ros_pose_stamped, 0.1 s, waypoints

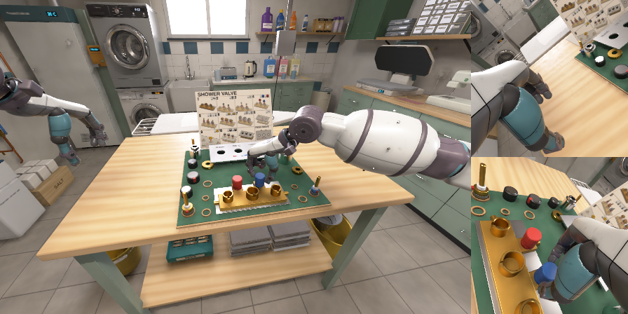R 714 -190 76, 0 -1 -100, 73 68 -1, 25, tips 21 27 153, 22 89 155, 9 55 89. L 721 318 236, 1 -1 -100, -98 18 -1, 75, tips 21 -11 154, 30 -105 155, 6 -106 154. Base. Head -10 33. Camera 238 -16 482, 83 -14 -54, -17 -99 0
right_pose: {position: {x: 0.7138, y: -0.1902, z: 0.0757}, orientation: {x: 0.397, y: 0.918, z: -0.004, w: 0.001}}
right_gripper: {position: 0.0251}
right_thumb: {thumb_x: 0.0212, thumb_y: 0.0267, thumb_z: 0.1530}
right_index: {index_x: 0.0222, index_y: 0.0892, index_z: 0.1550}
right_middle: {middle_x: 0.0085, middle_y: 0.0551, middle_z: 0.0893}
left_pose: {position: {x: 0.7213, y: 0.3177, z: 0.2361}, orientation: {x: -0.642, y: 0.767, z: -0.004, w: 0.001}}
left_gripper: {position: 0.0745}
left_thumb: {thumb_x: 0.0214, thumb_y: -0.0107, thumb_z: 0.1536}
left_index: {index_x: 0.0298, index_y: -0.1055, index_z: 0.1549}
left_middle: {middle_x: 0.0059, middle_y: -0.1057, middle_z: 0.1545}
base: {forward: 0.0000, left: 0.0000, turn_left: 0.000}
head: {pan: -0.173, tilt: 0.577}

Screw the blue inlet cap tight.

right_pose: {position: {x: 0.7150, y: -0.1905, z: 0.0755}, orientation: {x: 0.315, y: 0.949, z: 0.002, w: -0.003}}
right_gripper: {position: 0.0257}
right_thumb: {thumb_x: 0.0213, thumb_y: 0.0261, thumb_z: 0.1531}
right_index: {index_x: 0.0221, index_y: 0.0891, index_z: 0.1549}
right_middle: {middle_x: 0.0085, middle_y: 0.0551, middle_z: 0.0908}
left_pose: {position: {x: 0.7216, y: 0.3176, z: 0.2366}, orientation: {x: -0.646, y: 0.763, z: -0.004, w: 0.000}}
left_gripper: {position: 0.0742}
left_thumb: {thumb_x: 0.0216, thumb_y: -0.0103, thumb_z: 0.1536}
left_index: {index_x: 0.0297, index_y: -0.1057, index_z: 0.1549}
left_middle: {middle_x: 0.0060, middle_y: -0.1060, middle_z: 0.1545}
base: {forward: 0.0003, left: -0.0001, turn_left: 0.000}
head: {pan: -0.173, tilt: 0.579}
